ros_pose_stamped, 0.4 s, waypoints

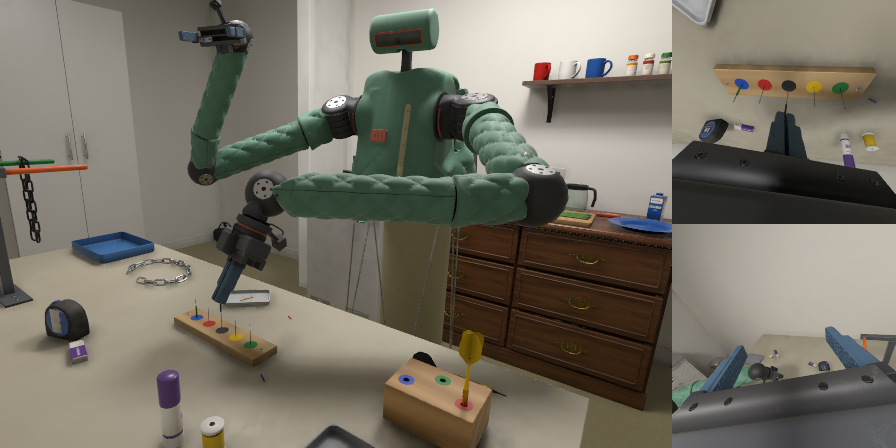R 677 -255 1420, 89 42 -17, 42 -91 -7, 110. L 918 34 905, 48 -15 -86, 31 95 0, 2. Camera 1362 573 1210, -81 -53 -24, -55 84 2
right_pose: {position: {x: 0.6766, y: -0.2550, z: 1.4205}, orientation: {x: -0.750, y: -0.144, z: -0.624, w: 0.164}}
right_gripper: {position: 0.1100}
left_pose: {position: {x: 0.9179, y: 0.0344, z: 0.9050}, orientation: {x: 0.151, y: 0.954, z: -0.040, w: 0.257}}
left_gripper: {position: 0.0021}

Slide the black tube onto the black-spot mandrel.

right_pose: {position: {x: 0.6764, y: -0.2546, z: 1.4206}, orientation: {x: -0.750, y: -0.144, z: -0.625, w: 0.163}}
left_pose: {position: {x: 0.9180, y: 0.0331, z: 0.9000}, orientation: {x: 0.151, y: 0.954, z: -0.040, w: 0.257}}
left_gripper: {position: 0.0000}
